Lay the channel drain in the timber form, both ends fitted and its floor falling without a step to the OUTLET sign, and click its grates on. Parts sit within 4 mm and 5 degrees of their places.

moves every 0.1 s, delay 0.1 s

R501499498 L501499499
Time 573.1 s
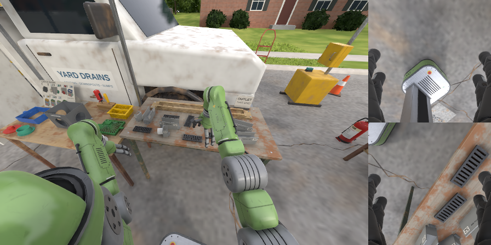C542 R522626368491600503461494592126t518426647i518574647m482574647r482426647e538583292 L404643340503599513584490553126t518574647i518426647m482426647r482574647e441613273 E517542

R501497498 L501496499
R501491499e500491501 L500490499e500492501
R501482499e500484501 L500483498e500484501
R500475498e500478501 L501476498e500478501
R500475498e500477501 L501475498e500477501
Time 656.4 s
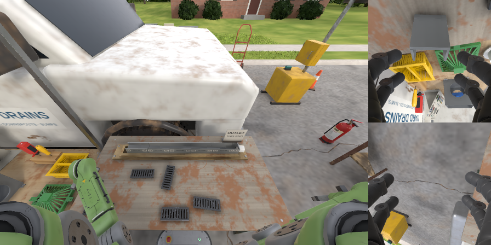C545 R656650282542589516409542505095t519445647i518556647m482556647r482445647e564628250 L358677317450585514472499404071t518543646i518456646m482457646r482544647e440632251 E500545

L495508500t500495500i500511500m500511500r500488500
L498503500t500492500i500505500m500505500r500495500
Lt500488500i500499500m500504500r500495500
Lt500491499i500514497m500514497r500486497
Lt500477494i500537486m500535487r500465487
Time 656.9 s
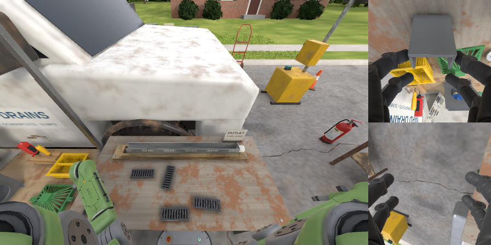C545 R656650282542589516409542505095t519445647i518556647m482556647r482445647e564628250 L356681318450585514472499404053t518535647i518466647m482470646r482531647e439633252 E500545

Lt500465486i500556469m500549472r500451472
L499498499t500465486i500552472m500537478r500463478
L500490499t500466488i500548478m500519491r500481491
L500479499t500472492i500539486m500510498r500490498
L500466499t500480495i500530491m500502501r500498501
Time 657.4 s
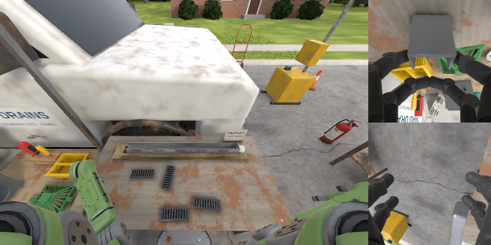C545 R656650282542589516409542505095t519445647i518556647m482556647r482445647e564628249 L356678317450585514472499404049t518534646i518469646m482495638r482505639e439632252 E500545

L500455498t500486497i500523494m500496502r500504502
L500450499t500489498i500519496m500493503r500507503
L499453499t500491499i500516497m500491504r500509504
L499464499t500492499i500513498m500490504r500510504
L499475499t500494499i500512498m500492502r500508502
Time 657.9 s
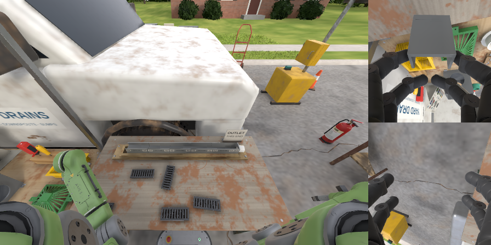C545 R656650282542589516409542505095t519445647i518556647m482556647r482445647e564628250 L356657317449585515472500404051t518535647i518469647m482489643r482512643e437627254 E500545

L500487499i500511498m500494501r500506501
Lt500492499i500513498m500498500r500502500
L500499499t500488498i500518496m500504499r500495499
Lt500483497i500525493m500512496r500488496
Lt500480495i500528491m500515494r500485494 B500501500
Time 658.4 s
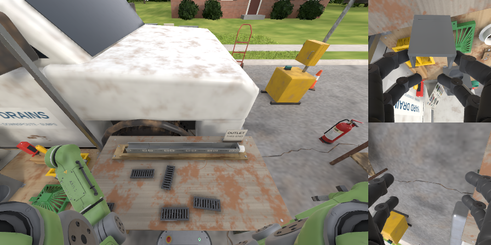C545 R656650282542589516409542505095t519445647i518556647m482556647r482445647e564628250 L356650317450585514472499404051t518536647i518469647m482482645r482519645e435625255 E500545

Lt500482496i500526492m500509496r500491496 B499507500
Lt500486498i500521495m500499501r500501501 B499519500
Lt500489498i500517496m500492503r500508503 B499532500
Lt500491499i500514497m500490504r500510504 B499543500
Lt500492499i500512498m500491503r500509503 B498551500
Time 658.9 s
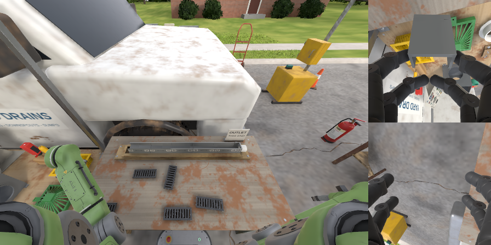C545 R654651282542590516409541505095t519445647i518556647m482556647r482445647e557628249 L354650317449585514472499404051t518536647i518469647m482489643r482512643e429625255 E500545

Lt500493499i500511498m500493502r500507502 B498556500
Lt500492499m500497501r500503501 B498557500
Lt500489498i500516496m500502499r500498499 B498553500
Lt500486498i500520495m500507498r500493498 B498546499
Lt500485497i500521494m500508497r500492497 B499537499
